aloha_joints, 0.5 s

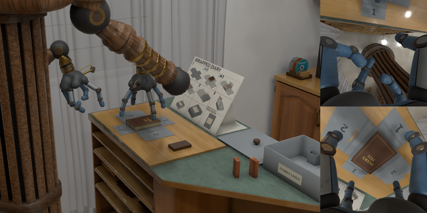R joints 34 49 -82 90 49 -96 -5, 676 -95 94, 0 0 -100, 56 83 0, 195, tips 0 -110 179, 109 0 179, 0 110 179, -110 0 179. L joints 80 33 -112 134 -140 97 -17, 446 74 146, 11 -32 -94, 29 -89 34, 74, tips 0 84 179, 34 0 132, 0 -10 178, -35 0 132. Torso joints 521. Base. Camera -1124 -1107 902, 83 42 -36, 46 -89 0
[1.392, 0.571, -1.963, 2.339, -2.443, 1.689, -0.302, 0.38, 0.000, 0.084, 0.179, 0.034, 0.000, 0.132, 0.000, -0.010, 0.178, -0.035, 0.000, 0.132, 0.591, 0.864, -1.436, 1.576, 0.856, -1.675, -0.080, 1.00, 0.000, -0.110, 0.179, 0.109, 0.000, 0.179, 0.000, 0.110, 0.179, -0.110, 0.000, 0.179, 0.521, 0.000, 0.000, 0.000]

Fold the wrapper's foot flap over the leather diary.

[1.392, 0.571, -1.963, 2.340, -2.443, 1.689, -0.302, 0.38, 0.000, 0.084, 0.179, 0.034, 0.000, 0.132, 0.000, -0.010, 0.178, -0.034, 0.000, 0.133, 0.591, 0.864, -1.436, 1.576, 0.856, -1.676, -0.081, 0.20, 0.000, 0.005, 0.177, 0.035, 0.005, 0.189, -0.001, 0.042, 0.191, -0.042, 0.003, 0.191, 0.521, 0.000, 0.000, 0.000]
